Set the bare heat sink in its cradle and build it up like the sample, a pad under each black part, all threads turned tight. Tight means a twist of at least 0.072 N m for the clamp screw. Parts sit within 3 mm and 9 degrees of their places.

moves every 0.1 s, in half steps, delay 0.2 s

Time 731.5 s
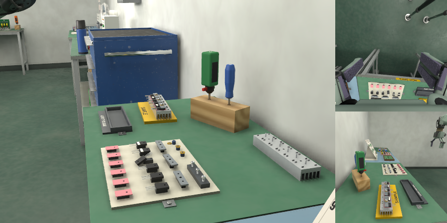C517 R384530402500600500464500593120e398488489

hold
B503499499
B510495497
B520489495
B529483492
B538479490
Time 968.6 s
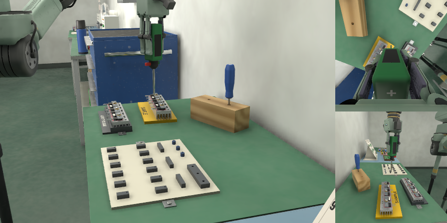C517 R495529509498600499425498434042e414488542

R600496524502502496500
R601496523501502498500
R601498523501502498500
R593500521
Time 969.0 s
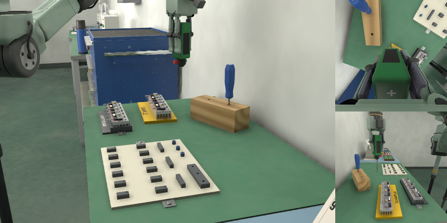C517 R516529514498600499424498434042e433489537

R577506517502502496500
R552514513
R528522507
R512516504
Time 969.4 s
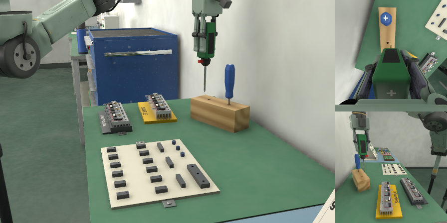C517 R532530518499600499424499435042e447492531

hold
hold
hold
hold
R498502499
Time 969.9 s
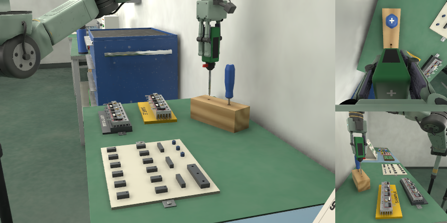C517 R534533518499600500424499435042e447493532

R498508499
R500516500
R500520500
R500522500
R500524500
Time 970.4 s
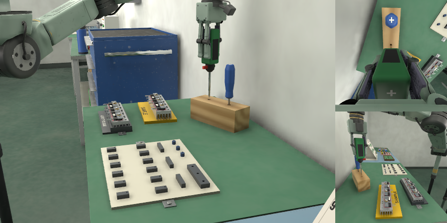C517 R534536518499600500424499435042e447494532

R498536499
R498544499
R500544500
R500538500
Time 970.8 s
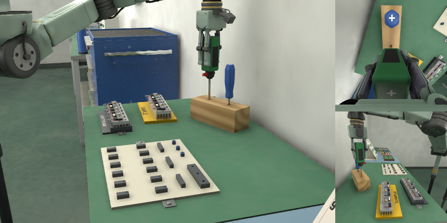C517 R534543518500600500424500435042e446498534

R500530500
R500522500
R500510500
hold
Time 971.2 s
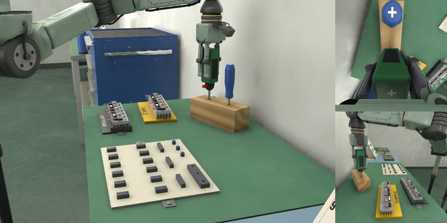C517 R534551518499600500424500436042e446501536

hold
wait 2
R500500500502500501514
hold
hold
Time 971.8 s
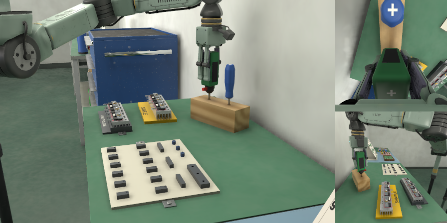C517 R534552518499600500424500435042e446501536

hold
hold
hold
R500488500
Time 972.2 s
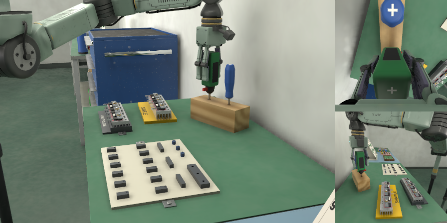C517 R534552518499600501424500435056e446501536

R500466500
R500440500
R498418499
R498406499
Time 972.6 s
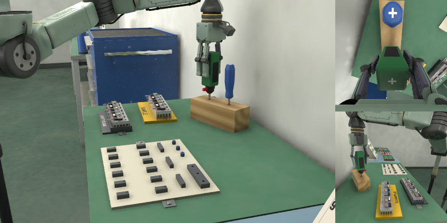C517 R534545518499600501424500435056e447498534

R496402498
R480418492
R448444478
R423472470
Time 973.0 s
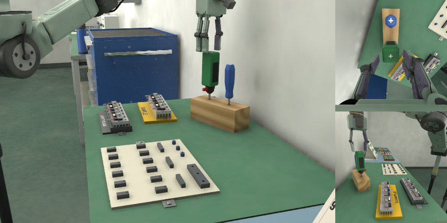C517 R532525517499600500424500435056e446489530

R414490467
R423500470
R440502476
R464502483
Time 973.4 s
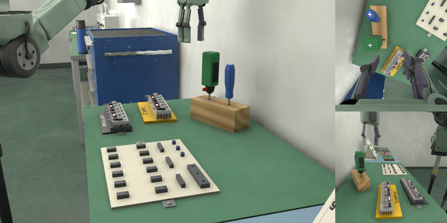C517 R515521510500600501424501435056e433486535

R483502494
R496502498
hold
hold
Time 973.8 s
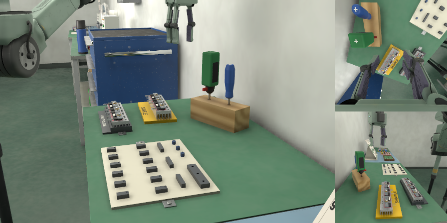C517 R511522508499600501424500435056e429485537

hold
hold
hold
hold
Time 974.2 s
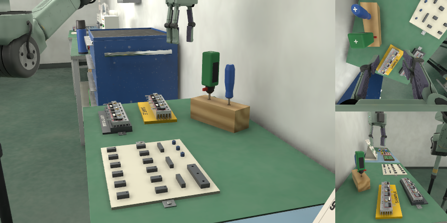C517 R511522508499600501424500435056e429485537

hold
hold
hold
hold
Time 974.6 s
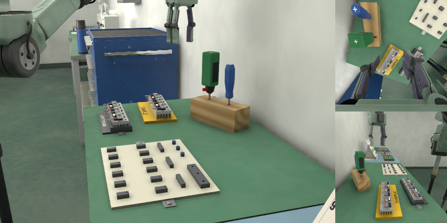C517 R511522508499600501424500435056e429485537

done
